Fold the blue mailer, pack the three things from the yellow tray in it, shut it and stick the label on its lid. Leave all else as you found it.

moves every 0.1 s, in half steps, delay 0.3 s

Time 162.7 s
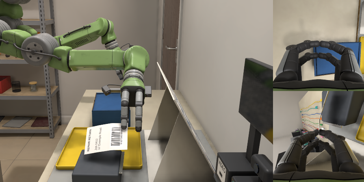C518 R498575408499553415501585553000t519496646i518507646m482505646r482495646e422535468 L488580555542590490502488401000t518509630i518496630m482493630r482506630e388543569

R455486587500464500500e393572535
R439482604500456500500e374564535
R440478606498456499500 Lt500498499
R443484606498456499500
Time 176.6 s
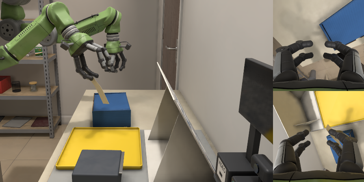C518 R468554485563574477430567525052t519467646i518535647m482533647r482467647e370550474 L476575564507600500455503411027t518522630i518479630m482479630r482521630e397533570

R523498563e522498517 L519506496500490493500t500500501r500504501e508506498
R522500558e535494527 L519506496499492494500e508504498
R521502555502496501500i500501500e524498518 L519506496499492494500e511506498
R521504555 L518508498501490496500
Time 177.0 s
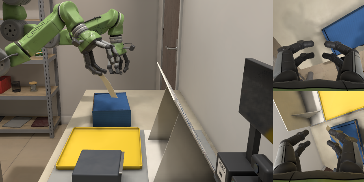C518 R475554501563574478430567523052t519467646i518535647m482533647r482467647e379547481 L481577564511599501462505408026t518521631i518480631m482480630r482520631e400535569

R519506551500496500500 L519506496499490494500
R519506548 L519506496500492493500
R516508541503496499500 L519506496500492493500
R512508532 L519506496499490494500
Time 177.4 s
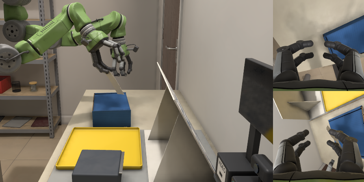C518 R480555513563575479429567522053t519467646i518536647m482533647r482467647e386545487 L486579563514599501469506405026t518521631i518479631m482480630r482521631e403536569

R509506523i500499500 L519508496501490496500
R508506517 L518506495501492496500
R503504509 L509502497501494496500
L502500497499498497500
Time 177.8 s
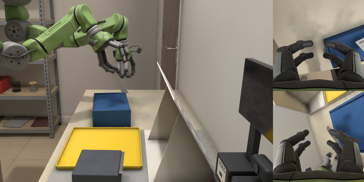C518 R484557522564575481428567521053t519467646i518536647m482533647r482467647e389544491 L491581562518598502476506403026t518521631i518479631m482480630r482521631e405537568

hold
hold
L497498501
hold
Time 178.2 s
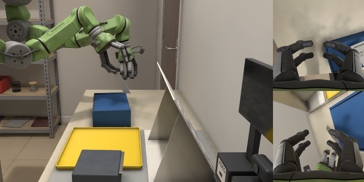C518 R485558523564575481428567521052t519467646i518536647m482533647r482467647e390544492 L493582562520598502479507402026t518521631i518479631m482480630r482521631e406537568

hold
hold
hold
hold
R491506492509508497500
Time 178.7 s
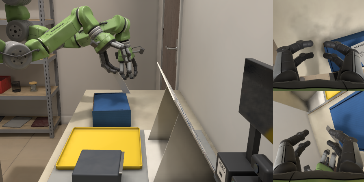C518 R485558523564575481428567521052t519467646i518535647m482533647r482467647e390544492 L493582562520598502479507402026t518521631i518479631m482480630r482521631e406537568

R483516482518518495500
R482520476520522494500
R482518476522522493500
R481518478522520493500
R483518479522520493500i500501500
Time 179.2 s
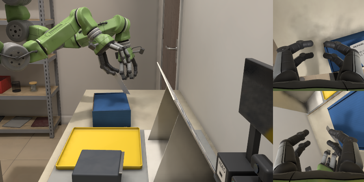C518 R483560522564575482431566530052t519467646i518535647m482533647r482467647e388545490 L493582562520598502479507402026t518521631i518479631m482480630r482521631e406537568

R484520480520520494500
R485522483516516494500
R488524490509508494500
R488524497503502492500t500502500m500497500r500503500
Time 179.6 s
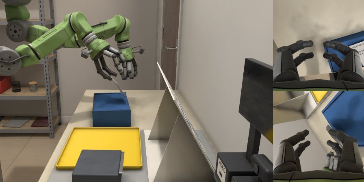C518 R480564517565574484441563551052t519467646i518536647m482533647r482467647e382548485 L493582562520598502479507402026t518521631i518479631m482480630r482521631e406537568

R481524500502500489500t500508500m500492500r500509500
R476522501502500487500t500511500m500488500r500512500
R471522500502500487500t500511500m500488500r500512500
R471526500502500487500t500508500i500499500
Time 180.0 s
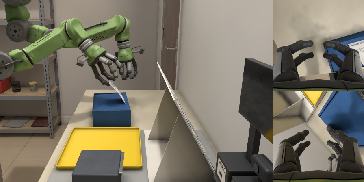C518 R477569515568572485449561560053t519467646i518536647m482533647r482467647e377551481 L493582562520598502479507402026t518521631i518479631m482480630r482521631e406537568

R473528501502500487500t500501499i500492499m500496498r500504498
R473528501502500487500t500504497i500483497m500490495r500510495 L498498496
R476528501502498487500t500510495i500475494m500483492r500518492 L498500475499494502500
R480528501500500486500t500511496i500479494m500484493r500517493 L497502450499490504500
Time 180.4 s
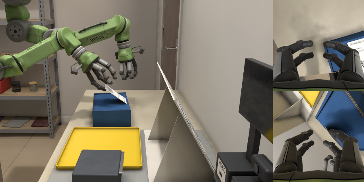C518 R472574515574565486455565561040t519480646i518536647m482520647r482480647e369554475 L493582562520598502479507402026t518521631i518479631m482480630r482521631e406537568

R483526501503500485500t500513496i500483494m500485494r500516494 L496502440498488506500
R483524501503500485500t500509498i500489497m500489497r500511497 L497502438497486505500
R484522502500500488500t500505500i500496500m500491498r500509498 L496502440497486505500
R488518504501498491500t500499503i500504504m500497501r500503501 L495502442497488505500
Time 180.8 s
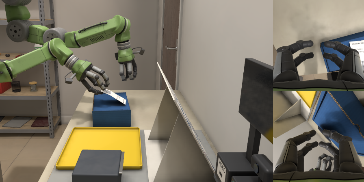C518 R467580515581557487462569562010t519488642i518514642m482507640r482494640e363557469 L493582557518598503483506402026t518521631i518479631m482480630r482521631e407536565

R491512503502500494500t500497503i500507504m500499502r500501501 L496502440497488505500
R493506503502500494500i500507504m500500502r500500502 L495504442496488507500
Rt500491503i500506504m500509503r500490503 L490506446497488508500
R498500499 L485506450498488506500
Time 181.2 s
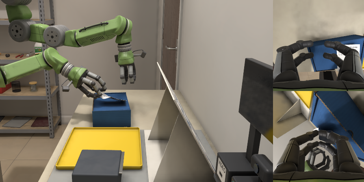C518 R465585516586550488468571563000t519494643i518509642m482507643r482494643e360558465 L493583541513599503494503400026t518521631i518479631m482480630r482521631e411531559

Ri500503503 L485506461497492505500
L490504482
hold
hold
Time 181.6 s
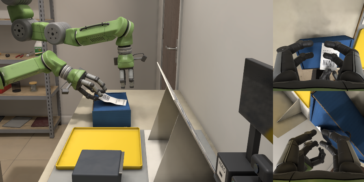C518 R464586516587548488469571563015t519485646i518517647m482514646r482486646e360558465 L491585530508600502503502400026t518521631i518479631m482480630r482521631e413529554

Ri500499499
R497500501500498500500 L496502495500498500500
R495500497500494500500i500498499 L484514480499492504500
R493500493500488500500 L474524466499488509500
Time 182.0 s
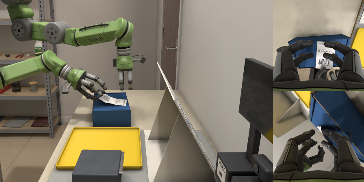C518 R464586516587548488469571563018t519484646i518518648m482516646r482484646e360558465 L490585528507600501503501400026t518521631i518479631m482480630r482521631e413529554

R491500492500486500500 L472528462498488511500
R491500492500488500500i500499499 L476528467497490508500
L479534481
L484534492
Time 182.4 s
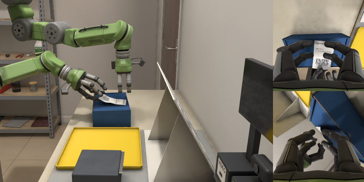C518 R464586515587548492466571562016t519484646i518516647m482516646r482484646e357558463 L487589525504600501508501400026t518521631i518479631m482480630r482521631e413529552

L491530499
L497524501
L499522502
L497520501
